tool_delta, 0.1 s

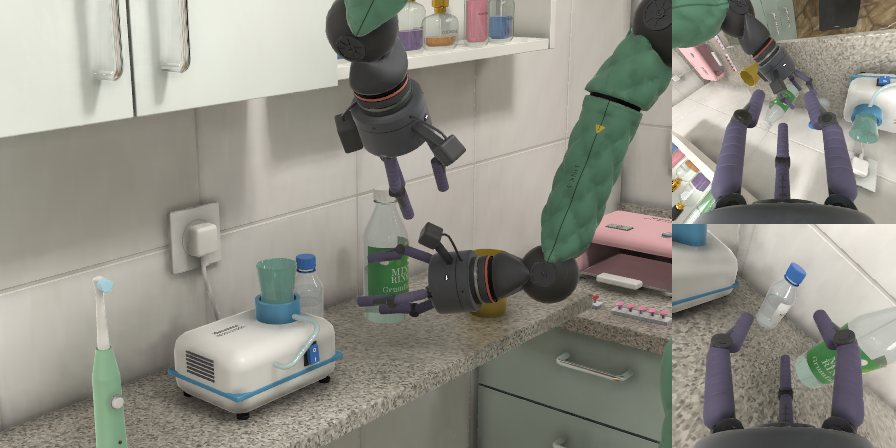R 46 453 1338, -92 19 35, 0 -88 48, 76. L 91 278 1193, 27 84 48, -37 55 -75, 52. Camera 1463, 0 26 97, 100 2 0

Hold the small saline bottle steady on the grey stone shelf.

R499498511 L501500499500500523500
